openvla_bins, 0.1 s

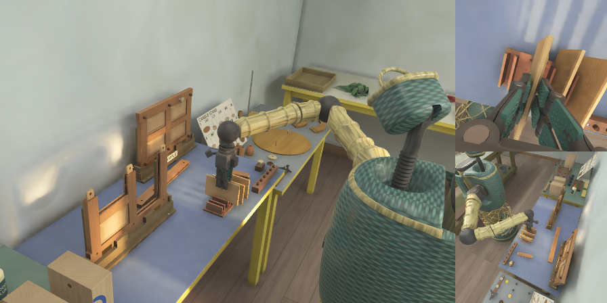R -18 129 1663, -9 89 45, 46 -36 81, 13. Base. Camera 995, 8 -88 -46

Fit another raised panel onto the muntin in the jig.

127 118 120 128 133 131 0 128 128 128
